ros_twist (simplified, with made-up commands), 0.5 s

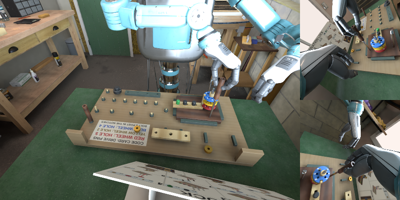R 479 177 1001, 4 4 -100, 57 82 6, 11, tips 15 33 124, 24 57 125, 6 60 125. L 493 312 971, 0 0 -100, -64 77 0, 28, tips 15 -25 125, 24 -68 126, 6 -68 125. Base. Camera 925 5 1306, -74 -12 -66, -14 99 -3

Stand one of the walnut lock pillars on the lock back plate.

right_twist: {linear: {x: 0.002, y: -0.001, z: -0.078}, angular: {x: 0.01, y: 0.03, z: 0.00}}
right_gripper: {position: 0.000}
right_thumb: {thumb_x: 0.002, thumb_y: 0.015, thumb_z: -0.005}
right_index: {index_x: -0.001, index_y: -0.007, index_z: -0.003}
right_middle: {middle_x: 0.000, middle_y: -0.009, middle_z: -0.002}
left_twist: {linear: {x: 0.000, y: 0.000, z: 0.000}, angular: {x: 0.00, y: 0.00, z: 0.00}}
left_gripper: {position: 0.027}
left_thumb: {thumb_x: 0.000, thumb_y: 0.000, thumb_z: 0.000}
left_index: {index_x: 0.000, index_y: 0.000, index_z: 0.000}
left_middle: {middle_x: 0.000, middle_y: 0.000, middle_z: 0.000}
cmd_vel: {linear: {x: 0.000, y: 0.000}, angular: {z: 0.000}}
